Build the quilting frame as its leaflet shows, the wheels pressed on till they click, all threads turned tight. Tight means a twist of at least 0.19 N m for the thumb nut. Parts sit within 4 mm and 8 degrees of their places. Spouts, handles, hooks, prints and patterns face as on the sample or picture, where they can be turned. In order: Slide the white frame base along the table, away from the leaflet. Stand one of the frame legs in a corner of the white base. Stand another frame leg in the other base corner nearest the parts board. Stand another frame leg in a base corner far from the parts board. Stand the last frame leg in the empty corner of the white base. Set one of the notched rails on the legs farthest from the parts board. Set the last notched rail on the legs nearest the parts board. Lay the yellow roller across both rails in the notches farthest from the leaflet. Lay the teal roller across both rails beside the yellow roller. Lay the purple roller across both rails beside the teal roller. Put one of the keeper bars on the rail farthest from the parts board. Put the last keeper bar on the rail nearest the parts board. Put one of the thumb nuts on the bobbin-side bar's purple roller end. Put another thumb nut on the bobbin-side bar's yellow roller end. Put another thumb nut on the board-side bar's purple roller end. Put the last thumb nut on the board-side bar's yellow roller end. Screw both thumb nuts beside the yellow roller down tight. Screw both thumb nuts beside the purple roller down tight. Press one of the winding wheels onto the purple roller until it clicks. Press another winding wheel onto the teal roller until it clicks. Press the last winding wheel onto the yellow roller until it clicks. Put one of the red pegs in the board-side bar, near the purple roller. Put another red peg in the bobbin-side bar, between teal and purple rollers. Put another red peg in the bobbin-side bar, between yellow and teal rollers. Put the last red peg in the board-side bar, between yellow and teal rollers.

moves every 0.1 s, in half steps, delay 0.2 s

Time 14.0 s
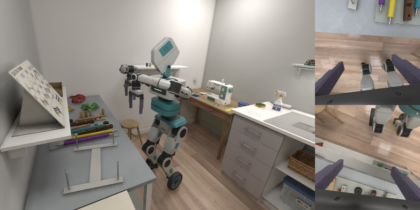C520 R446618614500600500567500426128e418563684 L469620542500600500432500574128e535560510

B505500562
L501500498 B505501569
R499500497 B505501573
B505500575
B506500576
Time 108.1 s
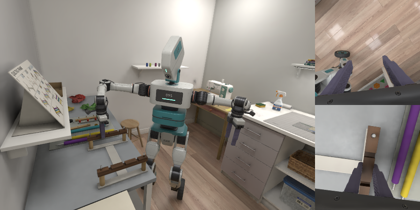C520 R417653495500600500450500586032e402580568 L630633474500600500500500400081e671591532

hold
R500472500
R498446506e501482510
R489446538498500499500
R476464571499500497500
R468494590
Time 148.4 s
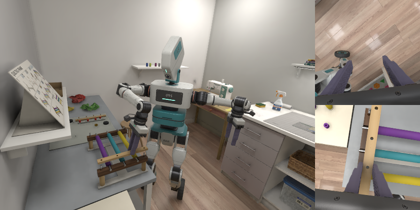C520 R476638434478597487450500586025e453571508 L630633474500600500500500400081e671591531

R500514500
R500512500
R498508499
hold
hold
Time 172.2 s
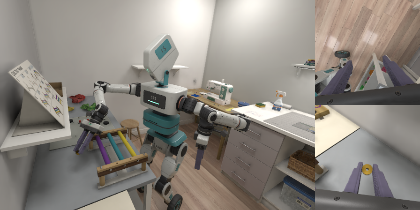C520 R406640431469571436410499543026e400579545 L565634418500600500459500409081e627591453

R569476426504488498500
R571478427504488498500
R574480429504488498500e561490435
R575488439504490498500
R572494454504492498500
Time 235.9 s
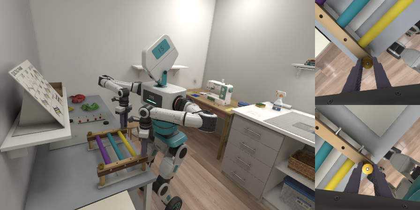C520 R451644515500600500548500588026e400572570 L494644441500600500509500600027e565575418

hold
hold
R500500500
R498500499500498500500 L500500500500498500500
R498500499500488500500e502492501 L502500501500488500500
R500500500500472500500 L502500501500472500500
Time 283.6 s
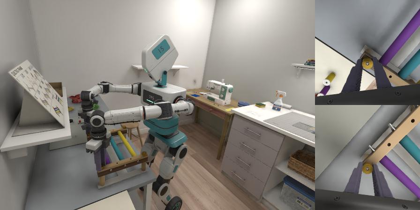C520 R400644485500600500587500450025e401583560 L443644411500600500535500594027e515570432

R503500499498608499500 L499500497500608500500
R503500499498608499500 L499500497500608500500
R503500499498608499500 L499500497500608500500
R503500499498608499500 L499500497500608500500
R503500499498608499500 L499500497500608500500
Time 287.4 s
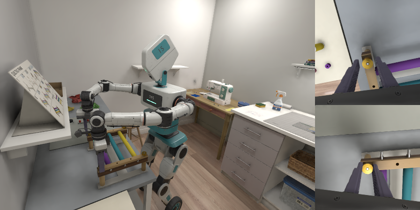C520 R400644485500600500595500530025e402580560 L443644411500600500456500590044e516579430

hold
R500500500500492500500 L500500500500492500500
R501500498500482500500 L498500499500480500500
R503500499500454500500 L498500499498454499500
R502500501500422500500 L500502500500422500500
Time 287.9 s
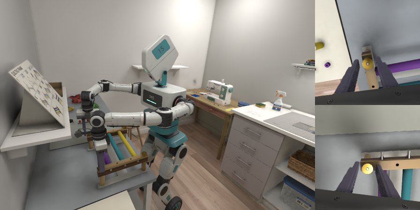C520 R400644485500600500594500534044e402580560 L443644411500600500452500588044e516579430

R499500502500402500500 L500500500500402500500
R500500500500396500500 L501500498500396500500
R498502499500396500500 L500500500500396500500
R500502500500398500500 L500500500499396502500
R500500500500398500500 L500500500499396502500
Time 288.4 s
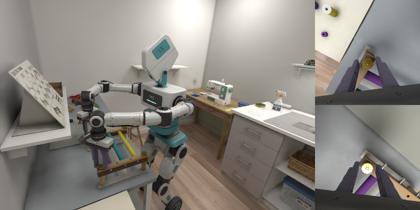C520 R400644485500600500541500591044e401581560 L443644411500600500404501526044e515579430

R500500500499396502500 L500500500500396500500
R500500500499396502500 L500500500500396500500
R500500500500396500500 L500500500500396500500
R500498500500396500500 L500500500500396500500
R500500500500396500500 L500500500500398500500
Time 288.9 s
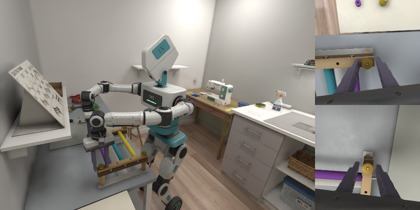C520 R400644485500600500447500585044e401582560 L443644411500600500425500434044e515578430

R500500500500396500500 L500500500499398502500e503488499
R500500500500396500500 L500500500499396502500
R500500500500396500500 L500500500500396500500
R500500500500396500500 L500500500500396500500
R500500500499396502500e500492500 L500500500500396500500
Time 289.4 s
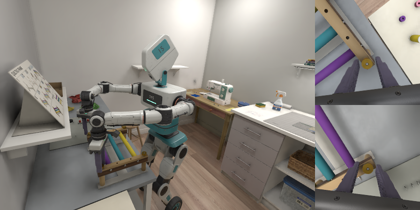C520 R400644485500600500400500502044e401583560 L443644411500600500513500401044e516576430

R500500500499396502500 L500500500500396500500
R500500500500398500500 L500500500500396500500
R500500500500398500500 L500500500499396502500
R500500500500396500500 L500500500499396502500
R500500500502396501500 L500500500500396500500
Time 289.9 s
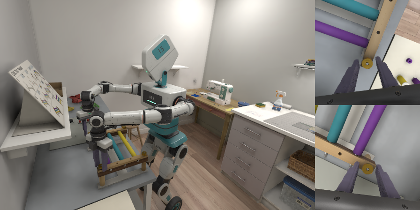C520 R400644485500600499443500418044e401582560 L443644411500600500590500457044e515576431

R500500500502396501500 L500500500500398500500
R500500500500396500500 L500500500500398500500
R500500500500396500500 L500500500500396500500
R500500500500396500500 L500500500500396500500
R500500500500424500500 L500500500500424500500e499492502
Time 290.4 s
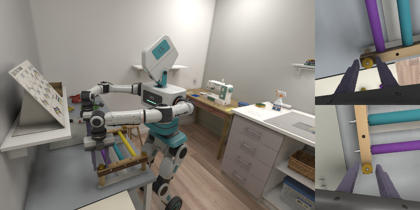C520 R400644485500600500537500407044e401583560 L443644411500600500586500551044e516575430

R500500500500466500500 L500500500500466500500
hold
hold
R500500500500502500474 L500500500500500500474
R500500500
hold
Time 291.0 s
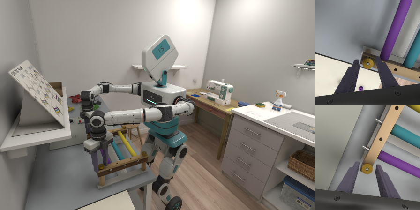C520 R400644485500600500574499432044e401583560 L443644411500600500555500583044e515574431

hold
hold
hold
hold
R501500498500506500500 L499500497500508500490
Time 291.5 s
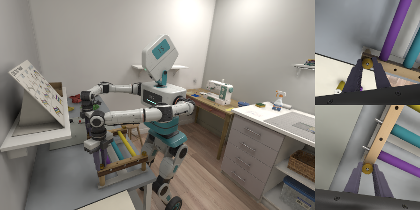C520 R400644485500600500573500432027e401583560 L443644411500600500555500583026e515574431

R501500498500518500500 L499500497500520500500
R501500498500546500500 L499500497500546500500
R501500498500578500500 L499500497500578500500
R501500498500598500500 L499500497500598500500
R501500498500604500500 L499500497500604500500
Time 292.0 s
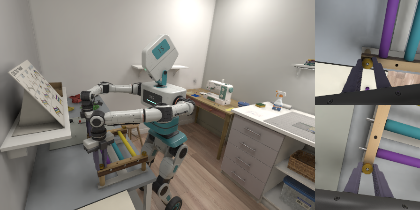C520 R400644485500600500553500415027e401583560 L443644411500600500575500567026e515574431

R501500498500604500500 L499500497500606500500
R500500500500604500500 L499500497500606500500
R500500500500604500500e501490503 L499500497500606500500
R500500500498604499500 L499500497500606500500
R500500500498604499500 L499500497500604500500
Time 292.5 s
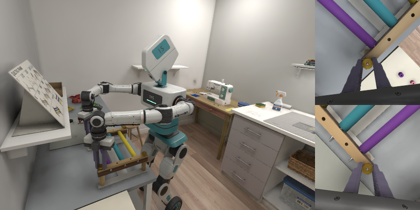C520 R400644485500600500460500409027e401583560 L443644411500600500597500475026e516576430

R500500500498604499500 L499500497498604499500e494498501
R502500501498604499500 L499500497498606499500
R502500501498604499500 L499500497498606499500
R502500501500604500500 L499498497498606499500
R502500501500604500500 L499498497498606499500
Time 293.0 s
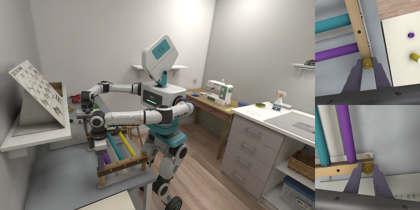C520 R400644485500600500401500483027e401582560 L443644411500600500533500405026e516576430

R502500501498604499500 L499498497498606499500
R502500501498604499500 L499498497498604499500
R502500501498604499500 L499498497498604499500
R503500499498604499500 L499498497498606499500
R503500499498576499500 L499498497498578499500
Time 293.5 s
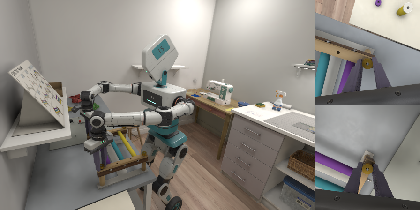C520 R400644485500600500432500573027e401582560 L443644411500600500439500421026e516578430

R503498499498534499500 L499498497498536499500
hold
hold
R503498499498528499500 L499498497500526500500
R503498499498552499500 L499498497500548500500
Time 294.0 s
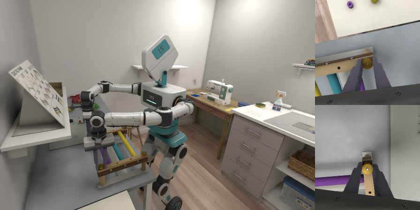C520 R400644485500600500471500596027e402581560 L443644411500600500410500455026e516578430

R503498499498536499500 L499498497500536500500
R503498499498512499500
hold
hold
R503498499498526499500 L499498497500518500500
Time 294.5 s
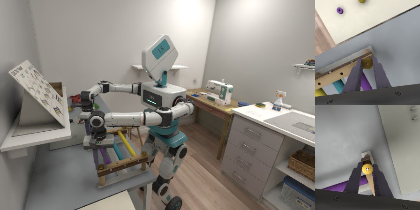C520 R400644485500600500496500600027e402581560 L443644411500600500403500477026e516579430

R503498499498548499500 L499498497500532500500
R503498499498534499500 L499498497500524500500
R503498499498512499500
hold
hold
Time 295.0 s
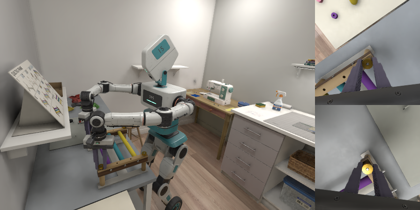C520 R400644485500600500519500598027e402581560 L443644411500600500400500492026e516579430

R503498499500518500500 L499498497498526499500
R503498499500532500500 L499498497498548499500
R503498499498522499500 L499498497500536500500
R503498499498508499500
hold
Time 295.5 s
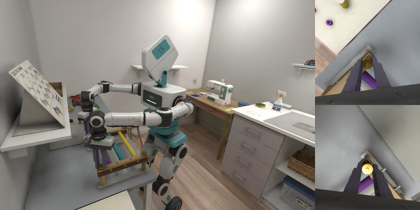C520 R400644485500600500532500595027e402581560 L443644411500600500401500513026e516579430

hold
R503498499500510500500 L499498497498512499500
R503498499500518500500 L499498497498520499500
R503498499498516499500 L499498497500516500500
hold
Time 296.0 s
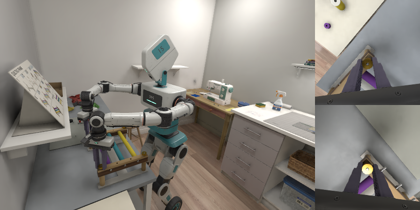C520 R400644485500600500537500593027e401581560 L443644411501600500402500519026e515579430

hold
L501498498499514502500
L500498500499526502500
L500498500500520500500
L500498500500510500500
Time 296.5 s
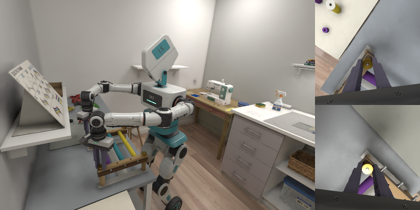C520 R400644485500600500541500591027e401581560 L443644411500600500404500529026e515579430

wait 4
R503498499500500500500
L500496500
hold
hold
L500496500500514500500
L500496500500526500500
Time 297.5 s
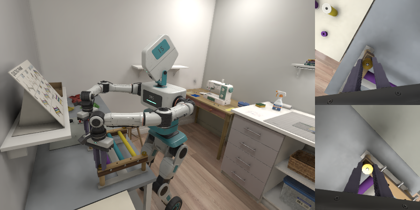C520 R400644485500600500542500591027e401581560 L443644411500600500406500535025e515579430

L500496500500522500500
hold
hold
R503498499500500500517 L502496501499504502519
hold
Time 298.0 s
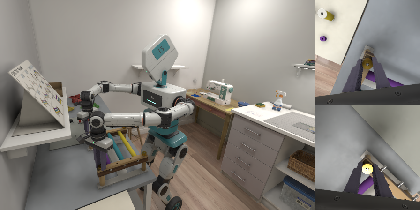C520 R400644485500600500542500591027e401581560 L443644411500600500411500545025e515579430

hold
hold
L500500500500502500500
hold
L500502500
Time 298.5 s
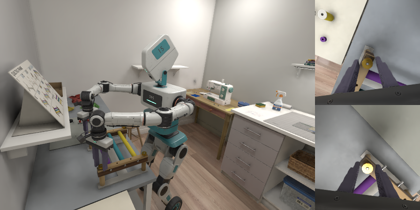C520 R400644485500600500542500591044e401581560 L443643411500600500411500546044e516579429

hold
R500500500
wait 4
L500502500
hold
hold
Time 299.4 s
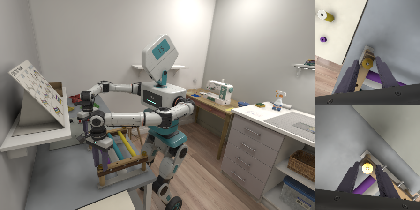C520 R400644485500600500542500591044e401581560 L443644411500600500411500546044e516579430

hold
R498472503499500502521 L501478498500496500500
R491448510499498504500 L504458498498492499500
R468450536498496511500e493468539 L510454492498482499500
R445470564499492516500 L520464485498470499500
R432494580499490519500 L527472477498466499500
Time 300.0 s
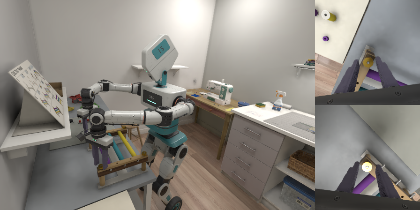C520 R399638486498600500541501591044e401579561 L443639411500600499410501544044e516577430

R428510582501490520500 L530480477500466500500e522482488
R426520581501490520500 L533488476500464500500
R427524579501490520500 L536496476498464499500
R427528579502490518500 L536508479500466500500
R427528579502490518500 L533518484500466500500
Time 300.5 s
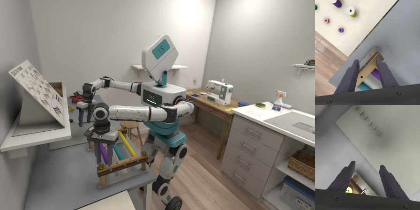C520 R381637506481598498532509594065e398577583 L450632405501600499401501514044e521572427

R429530577502490518500 L526530493500464500500
R427530576502490518500 L518538502500464500500
R425530575504490519500 L510546509500466500500
R425530575505490518500e518510556 L504548515500466500500
R424528574503490517500 L499546516501468503500
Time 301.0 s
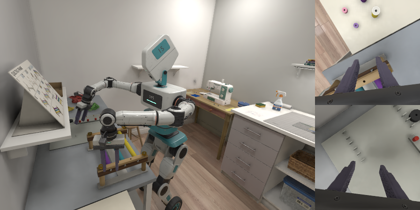C520 R361645528464593496521512597065e401583604 L458638402501600499402501480044e529575423

R424528574503490517500 L496544517501470503500
R425530572504490515500 L494538516502476501500
R421528570505490513500 L494530513502482501500
R420526569505492513500 L497518505
R420524569505492513500
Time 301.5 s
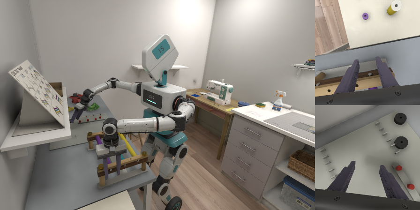C520 R341653548451587496509510599065e406586619 L458651406501600499412500453044e531580422

R418522568505492513500 L500500500500500500500
R418522565504492512500
R414518560505492511500
R410512555506492509500e487500479
R409504545504492508500
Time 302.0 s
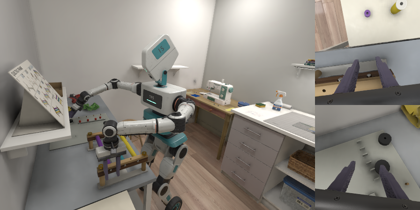C520 R318660567441581495500506600065e409589623 L458653407500600500414500449044e531581422

R413494536503494507500
R430492518504496505500
R448490501502498504500
R473494497
hold
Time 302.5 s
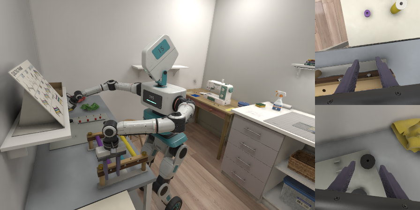C520 R295661579437577495493501600065e404591613 L458653407500600500414500449044e531581422

R499498497
hold
R499500497
hold
R496510499
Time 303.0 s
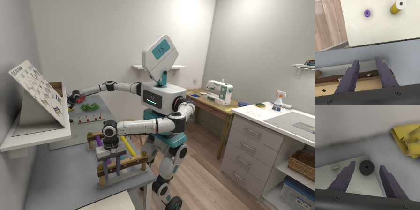C520 R292660579436577495493500600065e403591610 L458653407500600500414500449044e531581422

R487524498502498501500
R482534498
R484534499500500500500
R487528501
R490522501
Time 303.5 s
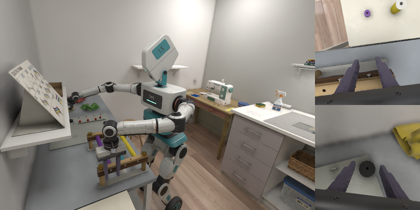C520 R289665578436577495492500600065e401594605 L458653407500600500414500449044e531581422

R494514498
R498506499
hold
hold
R499500502500500500472
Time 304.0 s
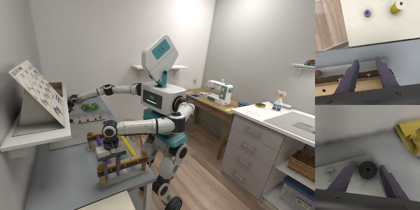C520 R287670578436577495492500600065e400598600 L458653407500600500414500449044e531581422

hold
hold
hold
hold
hold
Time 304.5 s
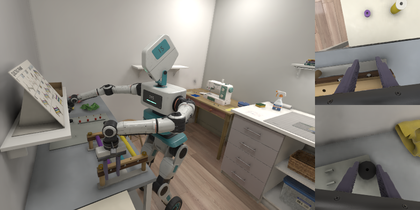C520 R287670578436577495492500600046e400598600 L458653407500600500414500449044e531581422

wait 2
R506476502495500497500 L500500500500500500460
R518450502490502493500 L500500500500500500460
R543440505481502485500 L502498501500500500460
R568446500475502480500 L502500501500500500467
R583456491470504477500 L500500500
R591468479471506475500
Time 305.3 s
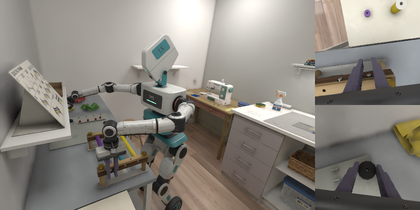C520 R291661579440579490494508599046e402593608 L458653407500600500414500449012e531581422

R592476471471506475500
R591482465471506475500
R588484458472506474500
R587488453473506472500
R588490448473506472500
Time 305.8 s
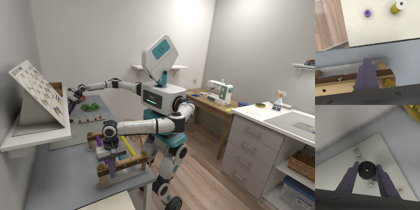C520 R315653573456585470504535594046e412588627 L458653407500600500414500449000e531581422

R586492447473508472500
R586494444473508472500
R585496442474508470500
R585496439476508472500
R584494436476508472500
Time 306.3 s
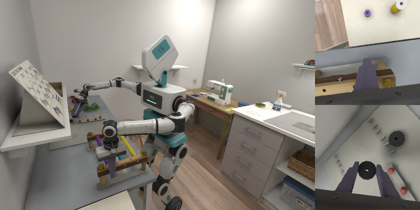C520 R339650560474583451521554581045e418588635 L458653407500600500414500449000e531581422

R585496434477508470500
R585498432479508471500
R585500427480506472500
R586498426481506471500
R585500424481506471500
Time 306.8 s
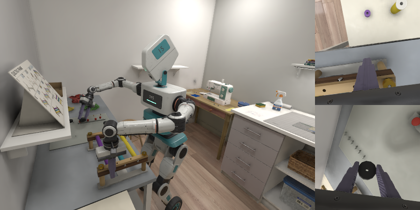C520 R362649542491576435544562566045e421588638 L458653407500600500414500449000e531581422

R583502423483506472500
R581504422483506474500
R577504422487506477500
R572504425488506478500e475506473
R564506430491504482500e472504469
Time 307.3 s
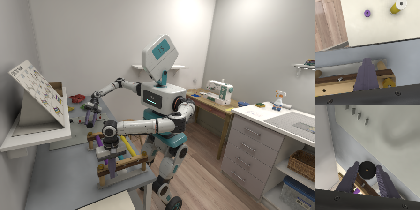C520 R385649521505564423563557552045e418589636 L458653407500600500414500449000e531581422

R549506441492504487500e474504470
R535508456494502491500e481504475
R517504478496500495500
R506500494
hold
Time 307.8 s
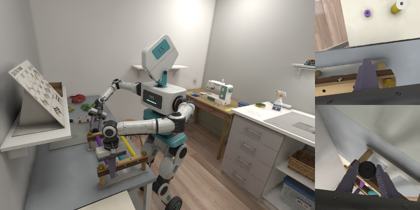C520 R400651503511556418574551544045e412590628 L458653407500600500414500449000e531581422

hold
R499500497500502500500 L496498507
R502500494 L493498514
R505500489502502501500 L492498516
R506500487 L492498512
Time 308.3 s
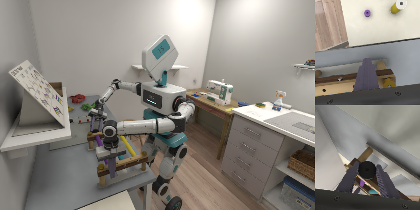C520 R401651502511555418575550544045e412590627 L457653407500600500414500449000e531581422

R506500487 L494500508
R508500488 L497500505
R509500487
R509500487 L499500502
R506500492
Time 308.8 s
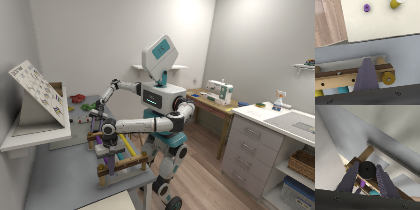C520 R403651499510556418575550543045e410590625 L456652411500600500414500449000e530581422

hold
hold
R504500493 L498500503
R506500487 L496500507
R510502485 L493500510
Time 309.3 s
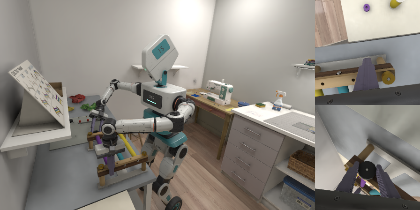C520 R404651497510556418575550543046e409590623 L455652411500600500414500449000e529581422

R511502483 L490500518
hold
R513502485
hold
hold
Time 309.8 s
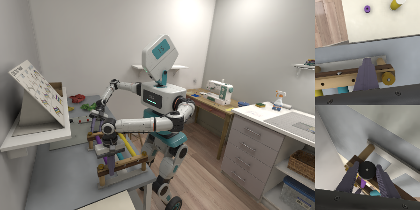C520 R404651496509557418575551543046e409590622 L456652410501600498414500448000e529580423

R515502478 L485500522
R517502475 L484500523
L483500525
hold
hold
